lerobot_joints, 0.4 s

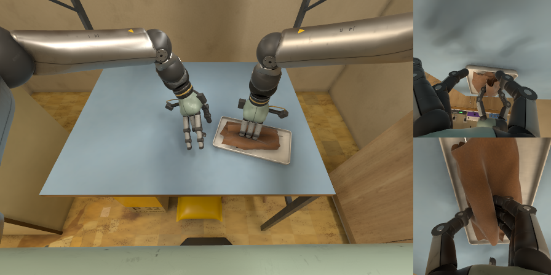R joints 107 28 -121 98 -66 10 -3, 544 -164 31, 1 -1 -100, -95 30 -1, 33, tips 0 -26 145, 23 26 146, 0 24 147, -23 24 147. L joints 97 22 -109 86 -55 28 -37, 541 -2 52, -18 -42 -89, 95 -30 -6, 50, tips 0 34 145, 23 -103 129, 0 -33 147, -23 -102 129. Torso joints 680. Base. Camera 128 -1 576, 57 -1 -82, -1 -100 0
{"right_j1.pos": 106.6, "right_j2.pos": 27.9, "right_j3.pos": -120.7, "right_j4.pos": 98.4, "right_j5.pos": -65.6, "right_j6.pos": 10.1, "right_j7.pos": -3.4, "right_grip.pos": 26, "right_thumb_x.pos": 0.0, "right_thumb_y.pos": -25.8, "right_thumb_z.pos": 144.9, "right_index_x.pos": 23.0, "right_index_y.pos": 25.6, "right_index_z.pos": 146.4, "right_middle_x.pos": 0.0, "right_middle_y.pos": 24.4, "right_middle_z.pos": 146.9, "right_ring_x.pos": -23.0, "right_ring_y.pos": 24.4, "right_ring_z.pos": 146.9, "left_j1.pos": 96.9, "left_j2.pos": 22.1, "left_j3.pos": -108.8, "left_j4.pos": 85.7, "left_j5.pos": -54.6, "left_j6.pos": 27.6, "left_j7.pos": -36.9, "left_grip.pos": 39, "left_thumb_x.pos": 0.0, "left_thumb_y.pos": 34.4, "left_thumb_z.pos": 145.0, "left_index_x.pos": 23.0, "left_index_y.pos": -102.5, "left_index_z.pos": 129.0, "left_middle_x.pos": 0.0, "left_middle_y.pos": -33.1, "left_middle_z.pos": 146.7, "left_ring_x.pos": -23.0, "left_ring_y.pos": -102.3, "left_ring_z.pos": 129.3, "t1.pos": 680.2, "forward.pos": 0.0, "left.pos": 0.0, "turn_left.pos": 0.0}

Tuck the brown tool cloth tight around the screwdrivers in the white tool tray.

{"right_j1.pos": 107.5, "right_j2.pos": 28.2, "right_j3.pos": -120.1, "right_j4.pos": 99.3, "right_j5.pos": -66.5, "right_j6.pos": 10.7, "right_j7.pos": -3.0, "right_grip.pos": 30, "right_thumb_x.pos": 0.0, "right_thumb_y.pos": -28.5, "right_thumb_z.pos": 144.9, "right_index_x.pos": 23.0, "right_index_y.pos": 29.6, "right_index_z.pos": 146.4, "right_middle_x.pos": 0.0, "right_middle_y.pos": 27.1, "right_middle_z.pos": 146.9, "right_ring_x.pos": -23.0, "right_ring_y.pos": 26.7, "right_ring_z.pos": 146.8, "left_j1.pos": 96.9, "left_j2.pos": 22.1, "left_j3.pos": -108.8, "left_j4.pos": 85.7, "left_j5.pos": -54.6, "left_j6.pos": 27.6, "left_j7.pos": -36.9, "left_grip.pos": 40, "left_thumb_x.pos": 0.0, "left_thumb_y.pos": 34.7, "left_thumb_z.pos": 145.0, "left_index_x.pos": 23.0, "left_index_y.pos": -102.3, "left_index_z.pos": 129.5, "left_middle_x.pos": 0.0, "left_middle_y.pos": -33.2, "left_middle_z.pos": 146.6, "left_ring_x.pos": -23.0, "left_ring_y.pos": -102.4, "left_ring_z.pos": 129.4, "t1.pos": 680.2, "forward.pos": 0.0, "left.pos": 0.0, "turn_left.pos": 0.0}
